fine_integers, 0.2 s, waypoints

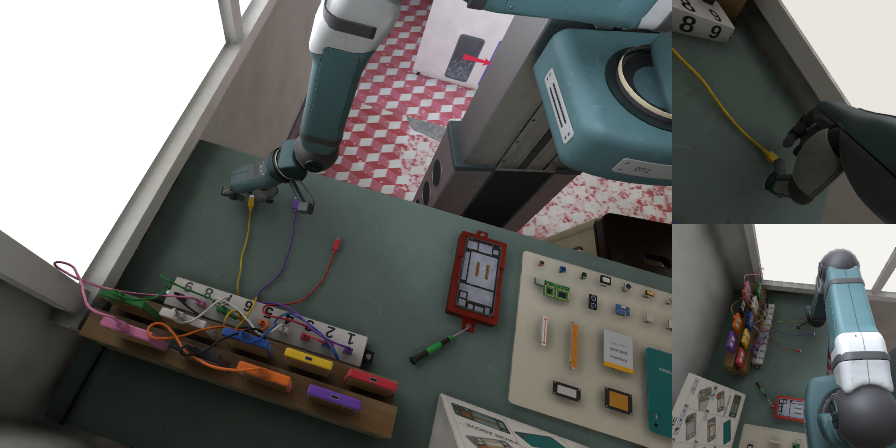R -5 -545 816, -10 -9 -99, -2 -100 9, 10, tips 17 30 107, 18 65 108, 7 43 74. Base. Camera 437 -427 1599, -45 7 -89, 1 100 7
-508,-54540,81614,30442,-310,-1580,970,1727,2951,10662,1770,6500,10756,661,4342,7450,0,0,0

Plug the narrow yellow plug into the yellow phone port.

-287,-54577,80201,30435,-230,-1571,1030,1729,2884,10588,1765,6504,10751,660,4343,7461,-4,0,-3
